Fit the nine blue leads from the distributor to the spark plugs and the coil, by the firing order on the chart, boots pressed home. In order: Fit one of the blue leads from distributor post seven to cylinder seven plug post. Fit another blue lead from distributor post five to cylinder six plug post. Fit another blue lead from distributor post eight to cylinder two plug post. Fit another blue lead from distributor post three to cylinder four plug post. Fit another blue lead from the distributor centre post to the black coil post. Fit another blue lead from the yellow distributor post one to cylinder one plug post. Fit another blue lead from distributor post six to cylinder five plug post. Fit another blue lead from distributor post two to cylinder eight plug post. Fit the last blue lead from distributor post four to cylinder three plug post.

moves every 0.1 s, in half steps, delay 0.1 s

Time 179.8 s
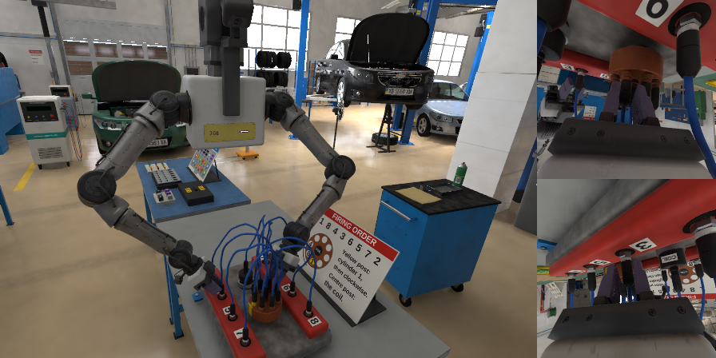C522 R460683444564577500500500600023e369592447 L510674448455577454571500430022e576597522

R452460500 L551450539497504503500
R452462500 L567446543495506506500
R454466501 L574448547495508506500
R463472501500498500500 L572456545495508506500
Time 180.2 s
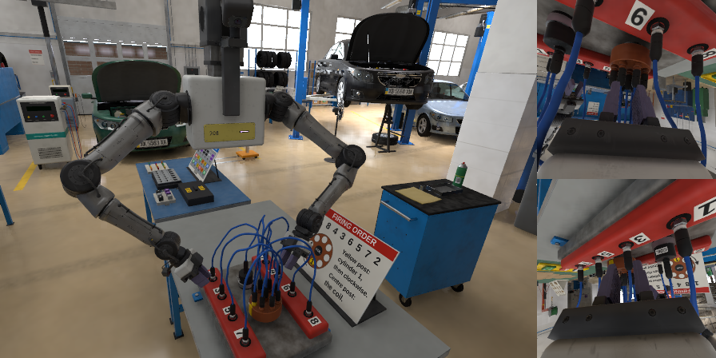C522 R450675444564577500500500600023e359584447 L523663457451574454569500427022e589585531

R467478502 L563464544495508506500
R464476511499496504507 L552470555499510502507
R451470525501490510500 L537472581502512499500e537446554
R444466538500486513515 L515480606507514494515e530482587
